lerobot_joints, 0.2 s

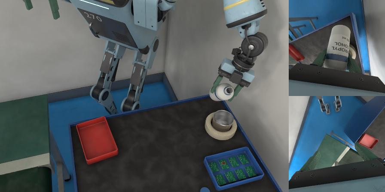R joints 158 6 -91 74 -51 103 -108, 432 14 1227, 0 0 -100, 0 100 0, 110. L joints 24 145 -68 105 16 49 109, 255 626 982, 30 -21 -93, -16 95 -26, 59. Torso joints 397. Camera 978 713 1699, -59 -33 -74, -49 87 0
{"right_j1.pos": 158.3, "right_j2.pos": 6.4, "right_j3.pos": -91.2, "right_j4.pos": 74.2, "right_j5.pos": -51.2, "right_j6.pos": 103.4, "right_j7.pos": -107.9, "right_grip.pos": 100, "left_j1.pos": 23.8, "left_j2.pos": 145.3, "left_j3.pos": -68.2, "left_j4.pos": 104.6, "left_j5.pos": 15.6, "left_j6.pos": 48.7, "left_j7.pos": 108.7, "left_grip.pos": 54, "t1.pos": 397.1}

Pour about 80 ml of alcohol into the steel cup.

{"right_j1.pos": 158.2, "right_j2.pos": 6.5, "right_j3.pos": -91.3, "right_j4.pos": 74.3, "right_j5.pos": -51.3, "right_j6.pos": 103.3, "right_j7.pos": -107.9, "right_grip.pos": 100, "left_j1.pos": 22.7, "left_j2.pos": 145.0, "left_j3.pos": -67.6, "left_j4.pos": 103.7, "left_j5.pos": 14.3, "left_j6.pos": 50.2, "left_j7.pos": 110.6, "left_grip.pos": 42, "t1.pos": 397.5}
